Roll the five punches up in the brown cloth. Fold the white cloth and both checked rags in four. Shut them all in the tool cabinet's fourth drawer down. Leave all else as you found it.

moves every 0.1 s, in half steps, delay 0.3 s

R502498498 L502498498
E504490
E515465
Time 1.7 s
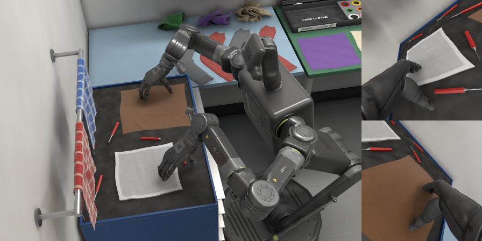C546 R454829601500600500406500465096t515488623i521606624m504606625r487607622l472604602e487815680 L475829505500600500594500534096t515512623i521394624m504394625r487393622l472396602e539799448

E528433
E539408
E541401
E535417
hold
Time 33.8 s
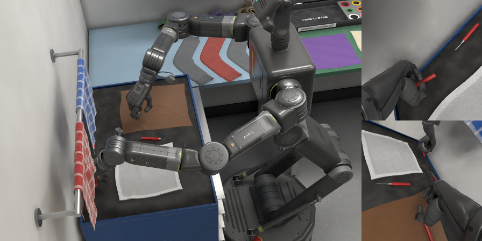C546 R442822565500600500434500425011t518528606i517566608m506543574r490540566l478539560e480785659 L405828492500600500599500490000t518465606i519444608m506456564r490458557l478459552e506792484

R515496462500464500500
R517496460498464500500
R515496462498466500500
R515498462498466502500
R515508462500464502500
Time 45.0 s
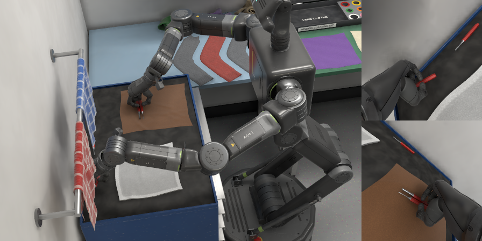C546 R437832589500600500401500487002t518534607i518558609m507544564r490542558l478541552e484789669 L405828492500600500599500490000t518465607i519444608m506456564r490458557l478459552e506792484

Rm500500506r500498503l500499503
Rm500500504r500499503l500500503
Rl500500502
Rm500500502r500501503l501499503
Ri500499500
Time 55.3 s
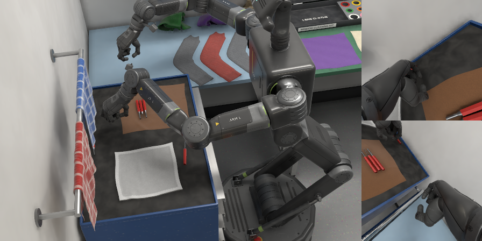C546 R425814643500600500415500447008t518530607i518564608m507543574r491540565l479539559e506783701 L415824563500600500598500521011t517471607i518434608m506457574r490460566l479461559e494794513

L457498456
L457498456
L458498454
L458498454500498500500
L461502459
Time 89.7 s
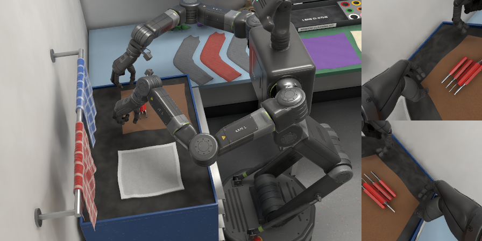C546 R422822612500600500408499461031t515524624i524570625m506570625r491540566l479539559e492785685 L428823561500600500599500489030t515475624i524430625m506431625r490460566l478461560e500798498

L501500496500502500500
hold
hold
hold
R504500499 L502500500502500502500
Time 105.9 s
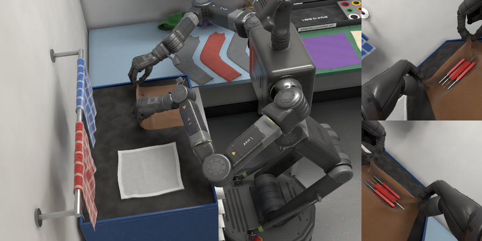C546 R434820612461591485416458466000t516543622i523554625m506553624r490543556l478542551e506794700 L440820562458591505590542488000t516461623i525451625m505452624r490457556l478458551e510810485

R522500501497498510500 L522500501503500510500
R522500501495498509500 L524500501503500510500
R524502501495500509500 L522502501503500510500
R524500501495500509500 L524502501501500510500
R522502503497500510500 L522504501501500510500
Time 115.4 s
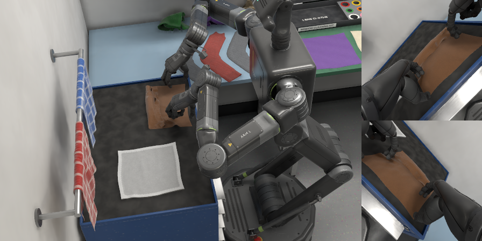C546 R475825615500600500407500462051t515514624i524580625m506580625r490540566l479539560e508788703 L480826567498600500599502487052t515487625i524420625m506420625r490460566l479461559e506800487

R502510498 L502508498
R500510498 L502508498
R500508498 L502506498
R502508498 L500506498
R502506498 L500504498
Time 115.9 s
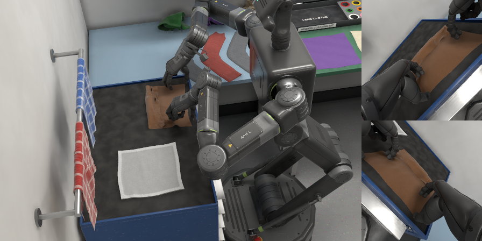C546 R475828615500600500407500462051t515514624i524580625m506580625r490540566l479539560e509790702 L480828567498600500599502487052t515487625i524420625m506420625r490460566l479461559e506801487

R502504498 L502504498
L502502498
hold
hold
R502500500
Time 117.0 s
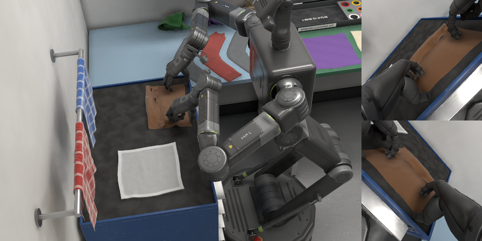C546 R475831615500600500407500462051t515514624i524580625m506580625r490540566l479539560e509791703 L480830567498600500599502487052t515487625i524420625m506420625r490460566l479461559e507803487

Lt501500500
L500504498
hold
hold
Rt501506500i500495500m500495500 L500504498500500500500t501494500i500505500m500505500
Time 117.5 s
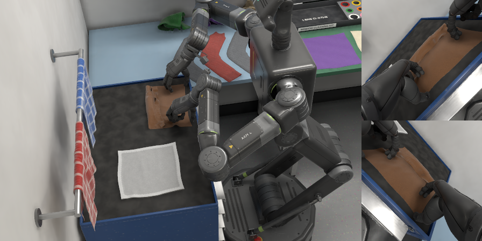C546 R475831615499600500407499462051t514514624i524580625m506580625r490540566l479539560e509791703 L480831567499600500599501487052t515487624i524420625m506420625r490460566l479461559e507803487

R500504498t501512500i500489500m500489500 L500504500t500488500i500511500m500511500
R498504498t501513500i500488500m500489500 L498504500500500498500i500512500m500512500
Rt501512500i500489500m500489500 L496504499t500488500i500511500m500512500
R494504497t500511500i500496500m500496500 L494504497498500498500t501489500i500504500m500505500
Rt500510500i500496500m500496500 L494504497t501490500i500504500m500505500
R492504497t500506499i500496500m500496500 L492506499t501494500i500503500m500504500
R490504497t500503499i500500501m501500500 L492506499t500497499i500500501m500501500
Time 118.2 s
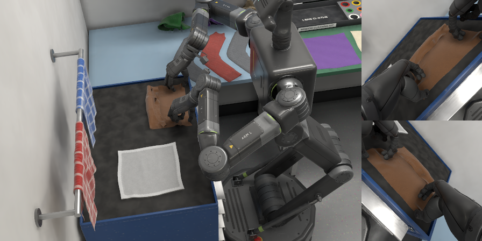C546 R475831615500600500407500462033t515521625i524569625m506570625r490540566l479539560e509791702 L480831567500600500599500486033t514479625i524432625m506431625r490460566l479461559e507803487

R491504495t501508498i500498499m500498499r500500499l500500499 L490506499t501491498i500503500m500503499r500500499
R493504495t501512498i499497499m500497499r500500497l500500497 L490504499t501486497i499505499m500505498r500500497l501500497
R493504495t501512498i499497499m500495499 L492504499t501488497
R493504495t501508498m500497499r500500497l501500497 L494504499i500502499m500504499r500500497
R495504495t500505498i500498499m500497499r500500497 L496504497t500498500r500500497l501500498
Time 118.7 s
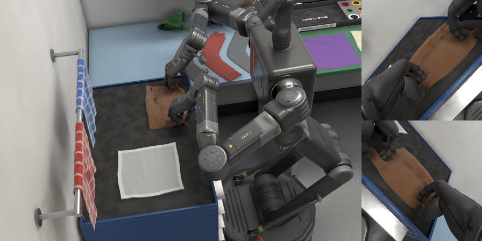C546 R474831614500600500407500462020t515528624i524563625m506564625r490540566l479539560e508791702 L479831567500600500599500486018t515471624i523439625m506437625r490460566l479461559e506803487

R497502496t500503499i500499500l501501498 L496504497t500502501i501498501m500500501r500500497l500500498
R496502497r500500497l500500498 L494502499t500503501r500500497l500500498
R494504497l500500498 L494504499t499504501r499499498l500499499
R494504497r500500497l500500498 L496506499t499503501r499498500l500499500
Rt500498501m500500501l500501498 Lt499502501m500499501l500499501
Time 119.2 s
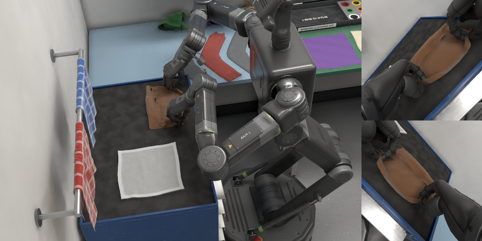C546 R472831614500600500407500462002t516541621i523557623m506558623r490540561l479540555e507792701 L477831568500600500599500486001t516460622i523444623m506443624r491460561l479461555e506803487

R498504498t499497501i501503501m500501501r499501498 L498506498500500498500t499502501i500497501r500500502l500500502
Rt499496502i501503502r499502500l500501500 Lr500500502
Rt499495502i501503502m500502502r500501502l500500502 Lr500500502l500501502
Rr500500503l500500503 Lt500502501r500500502
Rt499497501i501502501m500500501r500499503l500499503 Lt500501500i500499501l501500502
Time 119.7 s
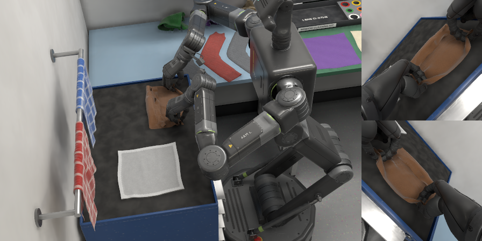C546 R472831614500600500407500462001t516540622i522556623m506557623r490540558l479540552e507792701 L476831568500600500599500486005t516463623i523443624m506443624r490459561l479460555e506803488

R500504498t500504499i500499500m500498499 L500506498t500494498i500502500m500502499l501500500
Rt501511496i499495499m500494498r500500499l500500499 L500504498t501487496i499506499m500506498r500500498l500499498
R500502498t501515494i499494498m500493497r500501497l501501498 L502502498t501484494i499507498m500507497r500500497l500500498
Ri499494498l501501498 Lt501488495i499506498m500506497l501500498
Rr500501497l501501498 Lt501487495m499505498r500500497l501499498
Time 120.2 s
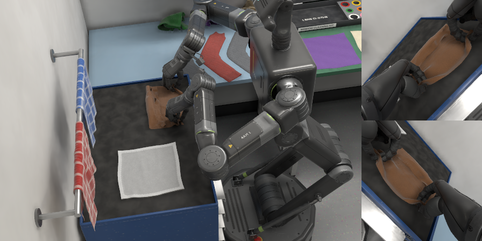C546 R471831613499600500407499462003t516539623i523556624m506558624r490541561l478540555e507792701 L476831568500600500599500486006t516463623i523443624m506443624r490459564l479460558e506803488

Rl500501498 L502502498i499507498l501499498
Rt501512495m499495498 Lr500499497l500500498
Rr500501498 Lm500506498r500499497l500500498
Rl500500499 Lt501487495i499508497
Ri499494498 Lr500499498l500499498
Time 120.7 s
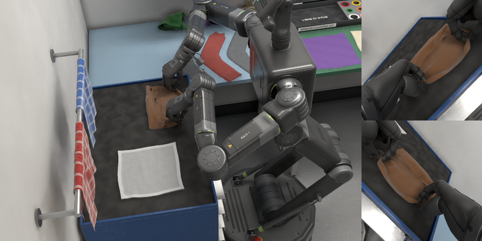C546 R471831613500600500407500462000t516543622i523555624m507554623r490542557l479541552e507792701 L476831568500600500599500487000t516457622i523445624m506447623r490459560l479459554e506803488

Lt501486494m500506497
Lr499499499
hold
Rt501513495
hold
R502500500 L502500498
R500494500502500498500i499493498m500495498 L500496498
R496488501503500496500 L497488496500500498500
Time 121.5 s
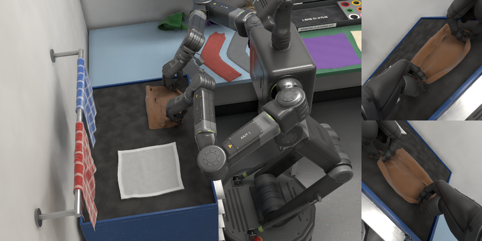C546 R471831613500600500407500462000t516543622i523555624m506554623r490543556l478542551e507792701 L476831568500600500599500487000t516458622i524445625m506447624r490457556l478459551e506803488

R492480501503500496500 L495480495499500496500
R490474503503500496500t501513495 L493474493499500494500
R490474501503498494500t501514495 L493474495499500494500
R488474500503500494500m499494497 L489474494501500494500
R488476500503500494500i498492497 L487476494499500494500
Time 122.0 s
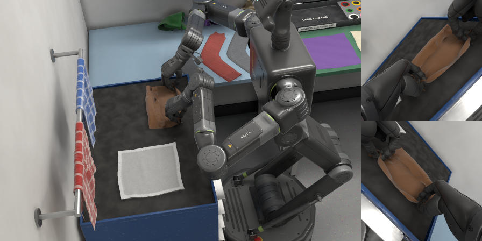C546 R470829614502600501407502462000t516543622i523554624m506553623r490543556l478542551e506791700 L475829567502600500599498487000t516458622i524445625m506447624r490457556l478459551e506801488

R484476502503500494500 L485478492499500494500
R482478500503500492500 L483480492499500492500
R480480499503500492500 L481482493499500492500
R480482499505500493500 L481482493499500492500
R478482499505500493500 L481482493499500492500
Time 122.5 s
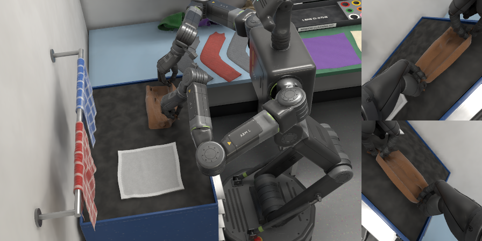C546 R467824614506600503408507462000t516543623i523555625m505554624r490543556l478542551e504788699 L472823566507600499599492487000t516458622i524445625m506447624r490457556l478459551e504798489

R478484497503500492500 L479484491499500492500
R478484499503500492500 L479486491499500492500
R478486499503500492500 L477488493497500492500
R476488499505500493500 L477488493497500492500
R476490499505500491500 L475490493499500490500
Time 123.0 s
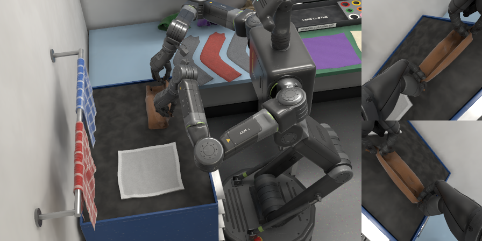C546 R462820614513599506409515462000t516543623i523555625m505554624r490543556l478542551e500786695 L467820565515599498598485487000t516457622i524445625m506447624r490457556l478459551e503795490

R474492497505500491500t501514494 L475492493499500490500
R474494497505502491500 L475494493499500492500
R474496497505502493500 L475496491497500492500
R474496497505500493500 L475496493497500492500
R472498498505500491500 L475498493497500490500
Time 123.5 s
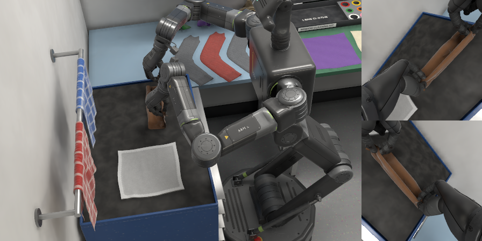C546 R456817614521597509410523462000t516543623i523555625m505554624r490543556l478542551e495785690 L461817564523597497596477486000t516457622i524445625m506447624r490457556l478459551e501792493

R472500498505500491500 L475502493499500490500
R474504499505500491500 L473506492499498490500
R476506497505500491500 L475508493497498490500
R476510499505502491500 L477510493497500490500
R476512499506502489500 L477512493497500490500
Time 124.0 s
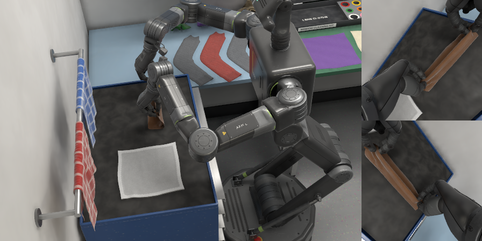C546 R449817613529595512412531463000t516544623i523555625m505554624r490543556l478542551e491784684 L455817563531595496594469487000t516457622i524445625m506447624r490457556l478459551e499790497

R476514499506500489500 L477512493497500490500
R476514497506500489500e487494476 L477512493497500490500
R476514497505500491500 L479514493497500490500e491488521
R478514499505500491500 L479516491497500490500e494486517
R480516499505500493500 L481516491497500490500e494484517
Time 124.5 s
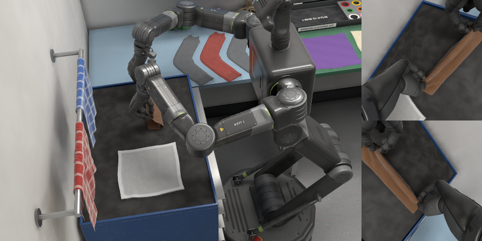C546 R444819612537591515416540465000t516544623i523555625m505554624r490543556l478542551e487784678 L449819563540592495591460488000t516457622i524445625m506447624r490457556l478459551e497790502

R482518500505500493500 L483518494499500490500e496488516
R482520500505500493500 L483520494499498492500e493492519
R484520500505500493500 L483520492499500494500
R486522500505502493500 L485520492497500494500
R488520500505500495500 L489518492497500494500
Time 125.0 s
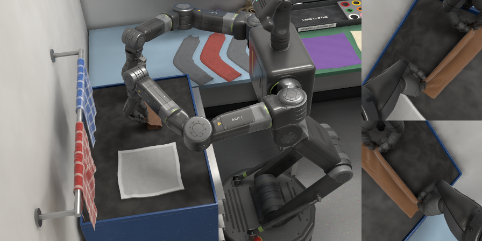C546 R438823611545588518419548466000t516544623i523555625m505554624r490543556l478542551e484783671 L444823562548587493586451488000t516457622i524445625m506447624r490457556l478459551e495787507

R490516501503500496500 L493516495
R494512501503500496500 L495512493499500496500
R498508502 L497508494
R500504502
hold
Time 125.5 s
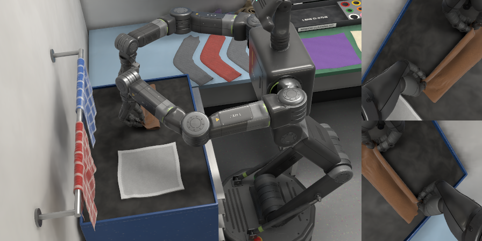C546 R435827611550584521422554467000t516544623i523555625m505554624r490543556l478542551e482785666 L440828562553584493584446489000t516457622i524445625m506447624r490457556l478459551e494787511

hold
R500500502500500502500 L501500494500500502500
R498500502499500506500 L499500494499500504500
R494500503499502508500 L495500493501498508500
R492500503499502510500 L493502493501498510500
R492500503497502510500 L493502493500500512500
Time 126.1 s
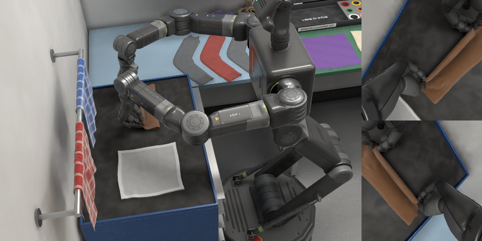C546 R434828611551584521423555468000t516544623i523555625m505554624r490543556l478542551e482785665 L439828562554584493583445488000t516457622i524445625m506447624r490457556l478459551e494787513

R492500501496500512500 L493502493501500510500
R492500503496500512500 L491500493500500512500
R492500503497500510500 L491500493501498510500
R492500503497502510500 L493500493501500510500
R494500503499502508500 L493502493501500508500
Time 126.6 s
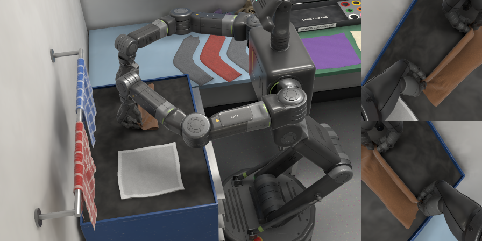C546 R432829610545588518419548467000t516544623i523555625m505554624r490543556l478542551e482786667 L437829561548588494587452488000t516457622i524445625m506447624r490457556l478459551e494788510

R496500501499500508500 L495502491499500508500
R498500502
L499500494
R499500504
hold
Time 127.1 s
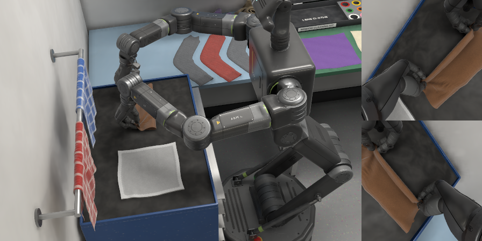C546 R429829610539591516416542466000t516544623i523555625m505554624r490543556l478542551e483786669 L435829561542591495590458487000t516457622i524445625m506447624r490457556l478459551e495788508

hold
hold
hold
hold
hold
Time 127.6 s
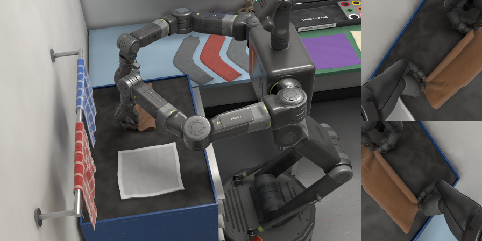C546 R429829610538591516416541465000t516544623i523555625m505554624r490543556l478542551e483786669 L434829561541591494590459488000t516457622i524445625m506447624r490457556l478459551e495788508

hold
R502498498500500500500 L502498498500500500500
hold
hold
hold
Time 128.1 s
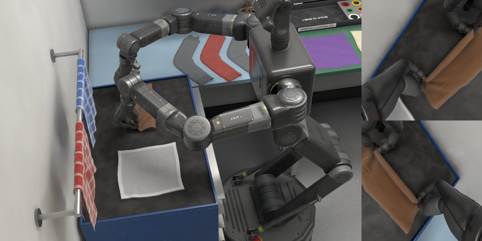C546 R429829610538591516416541465000t516544623i523555625m505554624r490543556l478542551e483786669 L434829561541591494590459488000t516457622i524445625m506447624r490457556l478459551e495788508

hold
R502498498 L502498498
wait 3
R502498502499500504500t501513495m500494498 L503498494501500504500t501487495m499505497
R501498506499500508500t500504497i500497498m501500499r500499502l500499501 L503498492501500510500t500495498i499502499m499500499r500501502l500501501
R501498506496502512500t499491501i501506500m501508501r500498506l501498506 L503496490502498516500t499508501i500493500m500491501r500502507l501502505
R503496504494502513500t499484502i500510501m501512502r500498509l501498505 L503494492502498518500t499515502i500489501m500487502r500501506l501502508
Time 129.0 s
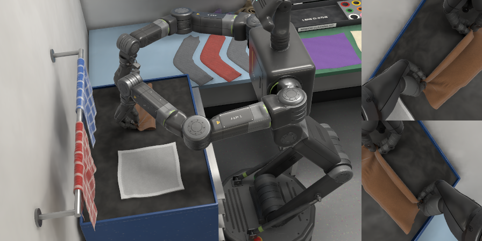C546 R429829610538591516416541465000t516544623i523555625m505553624r490543556l478542551e483786669 L434829561541591494590459488000t516457622i524445625m506447624r490457556l478459551e495788509

R504496501494500515500t499484502i500511501m500511501l501499506 L503494494503500521500t499516502i500490501m501488501r500501503
R502494498494500517500t500491501i500506500r500500504 L502494498503500521500t499509501m500494500r500500502
R500494498494500517500i500502500m500502500l500500502 L500496498503500521500m500498500r500500502l500500502
R500494500494500515500l500500501 L496496497503500521500
R498496500494500515500l500500501 L492496497503500521500r500500502
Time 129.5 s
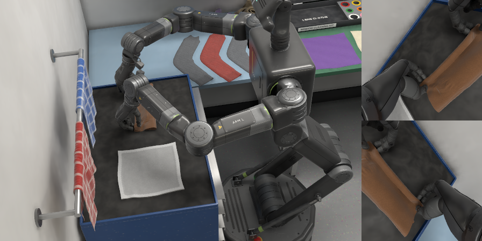C546 R429829611531594513412533465015t515533624i524563625m506563625r490540563l479539556e485787674 L434829560531595496594469488015t515467624i524437625m506437625r490459562l479461557e497790503

R496496497494500515500 L490496497503500521500
R494496497494500515500 L484496496502500516500r500500502
R492496497492500515500 L480496495500500512500
R486496498494500513500 L476496495501500510500
R484496498494500511500 L476496495501500510500
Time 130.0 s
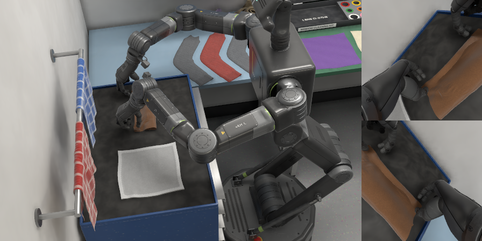C546 R427829611518598508409519464024t515527624i523567625m506567625r490541566l479539559e488789679 L432828560514599498598486487024t515473624i524434626m506433625r490459565l478461560e499792497

R482496496497500508500 L474496495503500510500
R480496495497500508500 L477494493503500508500
R480496495499500506500 L479490491501500506500
R480496497497500508500 L483486488
R482496498497500506500 L486480486499500504500
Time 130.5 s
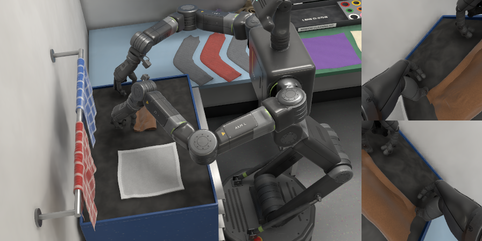C546 R423828610506600503407507463024t515527624i523567625m506567625r490541566l479539559e489791681 L425828559503600499599497487024t515473624i524434626m506433625r490459566l478461560e499793497

R482494498497500506500 L490478483
R482490496499502506500 L494476481
R485486494 L497478479
R487482494500504502500 L499478478e504486488
R489478494 L501482476502500502500e506488483
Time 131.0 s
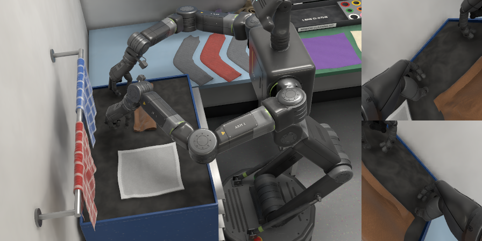C546 R418828609501600501407502463024t515527624i523567625m506567625r490541566l479539559e489791679 L420825556499600500599501487024t515473624i524434626m506433625r490459566l478461560e499792497

R491478495500504500500 L505484474
R493476495500506500500 L510488473501500504500
R497478494500506502500 L510490473
R503476492500506502500 L510492473499500504500
R511480493500508500500 L510490473499500504500
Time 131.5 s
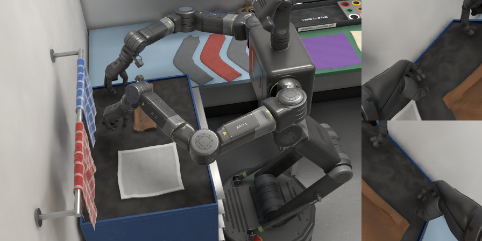C546 R414824608500600500406500465024t515527624i523567625m506567625r490541566l479539559e487790676 L420821551498600500599502487024t515473624i524434626m506433625r490459566l478461560e500789493

R515480494500508500500e498484500 L512490473501500504500
R519484494500508500500 L512490473501500504500
R519484494500508500500 L512490473501500504500
R519484492500508500500 L510490473499500504500
R519484492500508500500 L509490475499500504500
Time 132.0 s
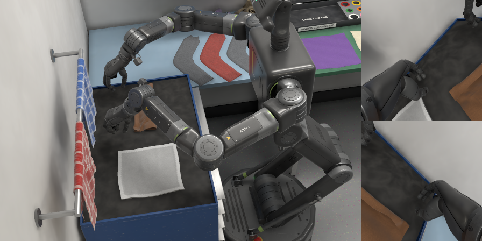C546 R414820607500600500404500471024t515527624i523567625m506567625r490541566l479539559e486787675 L421819545495600500599505487024t515473624i524434626m506433625r490459566l478461560e504790487

R517486492500506500500 L509492477
R515488494500506500500 L509492481502500502500
R512490498 L506494483502500502500
R510492497 L506494489
R506494499500502500500
